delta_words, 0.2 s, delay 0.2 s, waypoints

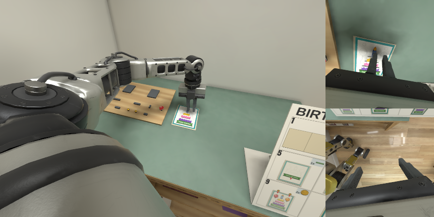R 388 287 -104, 0 100 0, 100 0 -7, 100. L 135 447 467, 8 99 -15, 95 -12 -28, 15. Base. Head 49 44. Camera 1324, 0 69 72, 100 0 0

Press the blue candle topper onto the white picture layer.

R near 1 tipaway 0 L down 4 near 1 B500500500 E500500
